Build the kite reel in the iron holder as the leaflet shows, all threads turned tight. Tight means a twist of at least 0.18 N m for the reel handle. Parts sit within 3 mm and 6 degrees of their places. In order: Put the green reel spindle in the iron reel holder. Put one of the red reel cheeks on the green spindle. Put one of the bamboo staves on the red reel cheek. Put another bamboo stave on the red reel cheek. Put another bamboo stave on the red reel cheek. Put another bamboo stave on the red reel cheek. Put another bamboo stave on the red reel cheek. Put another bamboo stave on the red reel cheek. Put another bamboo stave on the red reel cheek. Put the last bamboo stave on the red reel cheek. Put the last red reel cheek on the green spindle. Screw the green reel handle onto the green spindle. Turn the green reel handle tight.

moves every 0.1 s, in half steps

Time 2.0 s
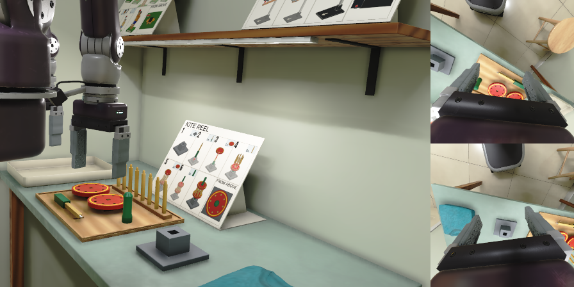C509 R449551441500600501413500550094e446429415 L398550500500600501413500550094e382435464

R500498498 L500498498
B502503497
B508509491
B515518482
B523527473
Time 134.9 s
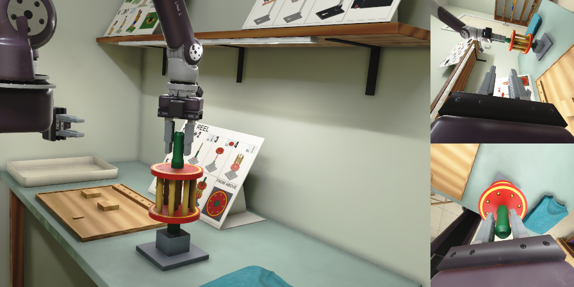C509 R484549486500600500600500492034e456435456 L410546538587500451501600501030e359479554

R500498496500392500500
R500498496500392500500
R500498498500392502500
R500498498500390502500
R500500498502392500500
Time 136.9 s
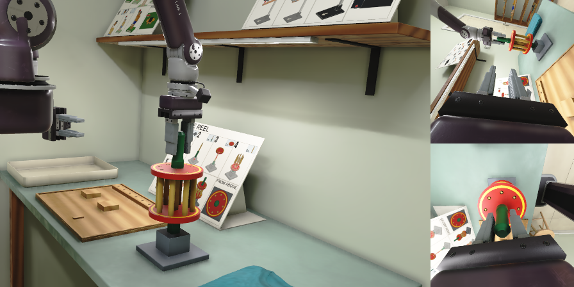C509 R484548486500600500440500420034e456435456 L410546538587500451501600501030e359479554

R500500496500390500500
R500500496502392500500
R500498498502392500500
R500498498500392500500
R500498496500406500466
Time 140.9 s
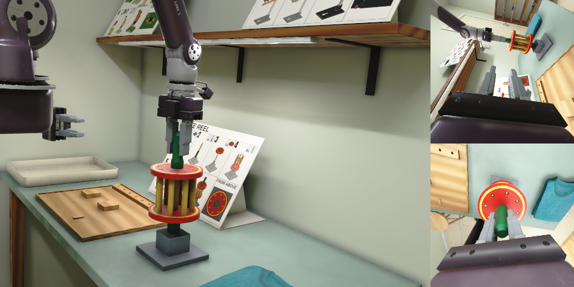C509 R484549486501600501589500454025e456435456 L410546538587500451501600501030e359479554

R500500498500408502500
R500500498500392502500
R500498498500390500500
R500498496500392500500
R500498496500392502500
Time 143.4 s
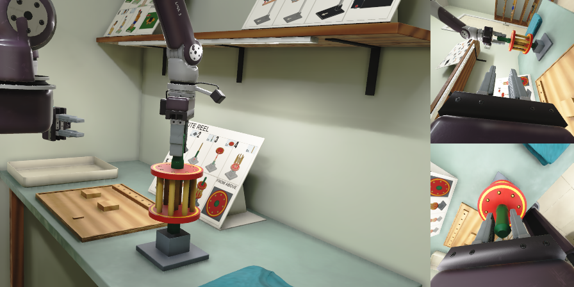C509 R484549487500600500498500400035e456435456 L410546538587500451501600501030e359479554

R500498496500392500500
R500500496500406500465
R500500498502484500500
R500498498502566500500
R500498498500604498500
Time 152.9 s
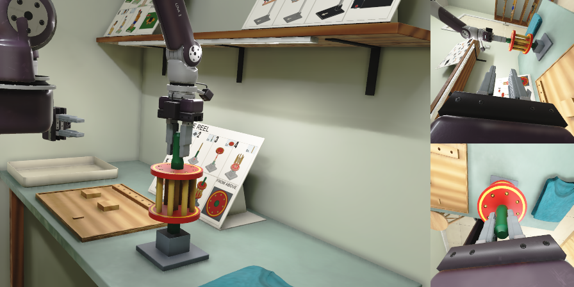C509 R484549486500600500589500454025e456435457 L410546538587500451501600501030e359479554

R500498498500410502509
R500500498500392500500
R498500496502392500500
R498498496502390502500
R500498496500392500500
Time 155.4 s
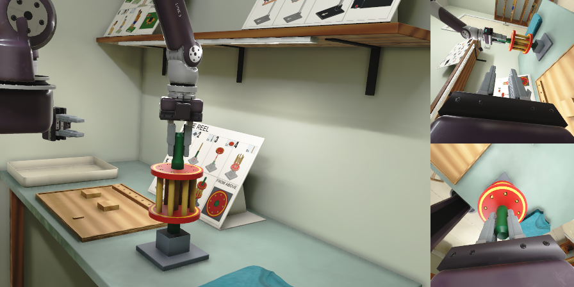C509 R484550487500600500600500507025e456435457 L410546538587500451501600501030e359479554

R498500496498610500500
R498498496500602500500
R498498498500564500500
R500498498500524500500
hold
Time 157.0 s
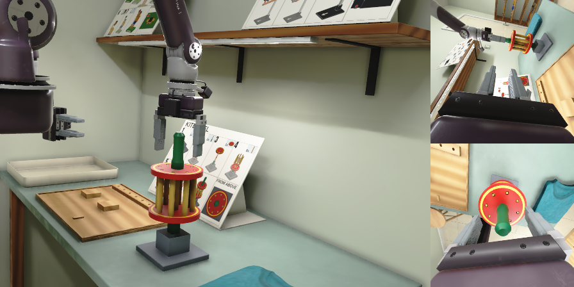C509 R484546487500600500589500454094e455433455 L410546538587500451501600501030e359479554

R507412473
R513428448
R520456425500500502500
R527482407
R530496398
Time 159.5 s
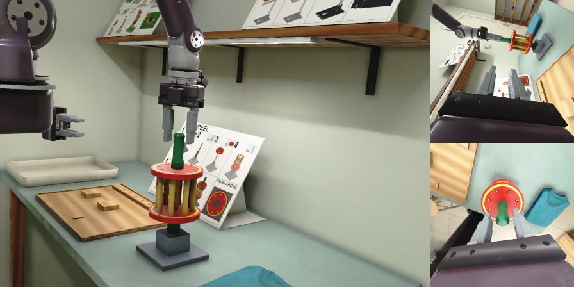C509 R484544487500600500595500470046e455432455 L410546538587500451501600501030e359479554

R500568496
R500552496
R498534496
R500516498
hold
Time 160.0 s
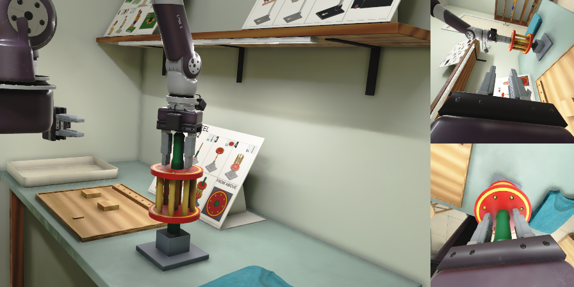C509 R484556487500600500595500470046e459440459 L410546538587500451501600501030e359479554

hold
hold
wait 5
R500498496500454500492
R500498496500408500500
R500498498500392500500
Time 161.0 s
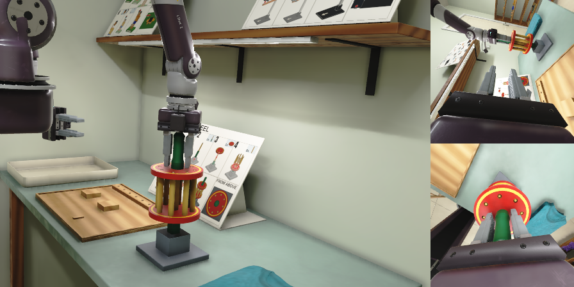C509 R484556486500600500600500503038e459440459 L410546538587500451501600501030e359479554

R498500498500400500500
R500500496500438500500
R500498496
hold
R500498498500500500462
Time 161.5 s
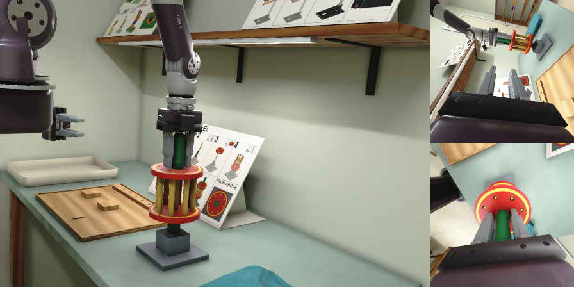C509 R484556486500600500587500549038e458439459 L410546538587500451501600501030e359479554

hold
hold
hold
R500500496500506500500
R500500496500530500500
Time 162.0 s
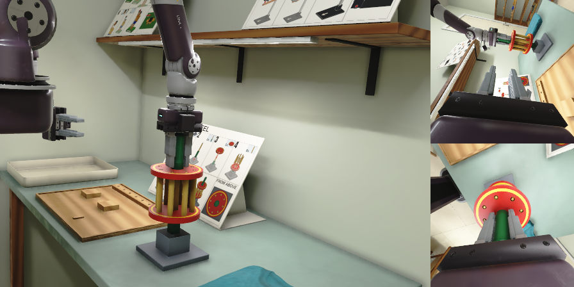C509 R484556487500600500587500549028e459440459 L410546538587500451501600501030e359479554

R500500496500558500500
R498500496500572500500
R498498496502574500500
R500498496500572500500
R500498498500566500500
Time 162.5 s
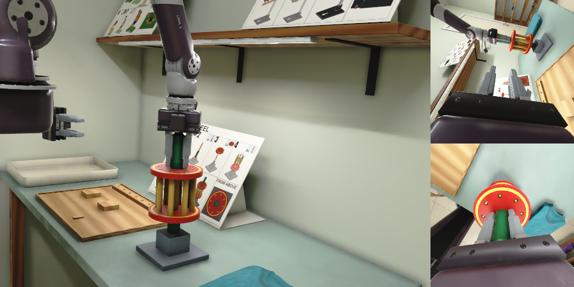C509 R484556486500600500599500488027e459440459 L410546538587500451501600501030e359479554

R500498498500542500500
hold
hold
hold
R498498498
hold
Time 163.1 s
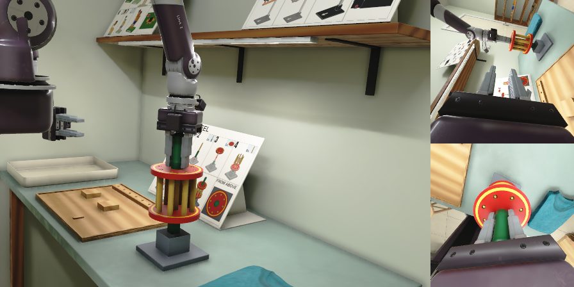C509 R484556486500600500596500471027e459440459 L410546538587500451501600501030e359479554

hold
hold
hold
R500498498500496500500
R500498498500492500500
R500498498502494500500
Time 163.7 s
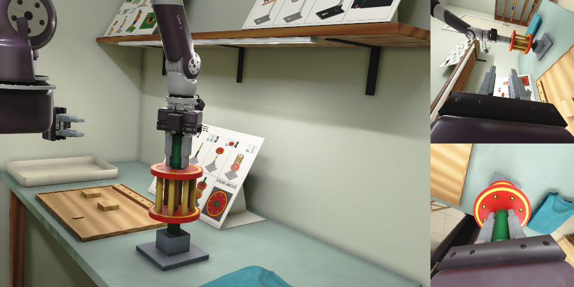C509 R484556486500600500597500474027e459440459 L410546538587500451501600501030e359479554

R500498498502496500533
hold
hold
hold
R500492496500500500534
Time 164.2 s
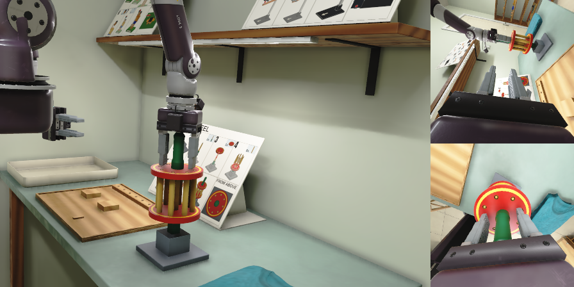C509 R484556486500600500597500475074e458439459 L410546538587500451501600501030e359479554

R500458496
R500420498
R500402498
R499402492
R507420467
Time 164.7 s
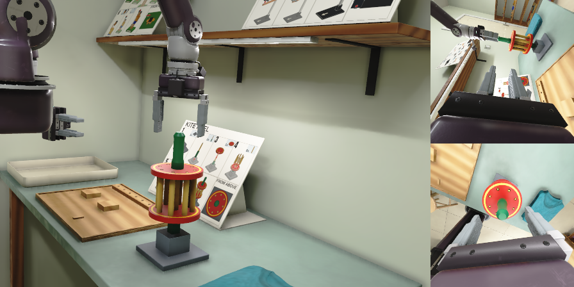C509 R484534485501600501597499476094e452427451 L409546538587500451501600501030e359479554

R518442440
R524468419
R527486407
R526496401
R526498401
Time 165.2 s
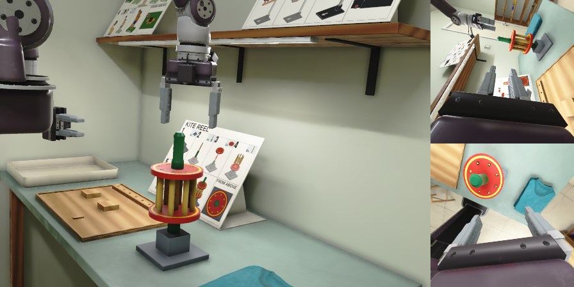C509 R491528463500600501597500475094e450420438 L410546538587500451501600501030e359479554

R526496401
R525496409498500500500
R514498442
R504498477
hold
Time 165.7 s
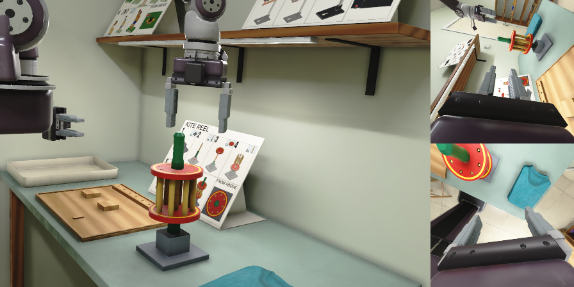C509 R495528447500600501597500476094e452419430 L410546538587500451501600501030e359479554

Re496510496
hold
hold
hold
hold
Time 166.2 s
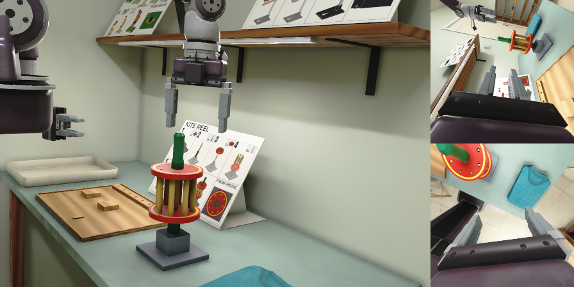C509 R495528448500600500597500475094e451419430 L410546538587500451501600501030e359479554

hold
hold
hold
hold
hold
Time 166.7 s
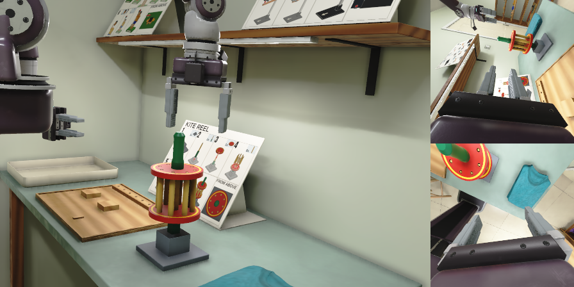C509 R495528448500600500597500475094e451419430 L410546538587500451501600501030e359479554

done
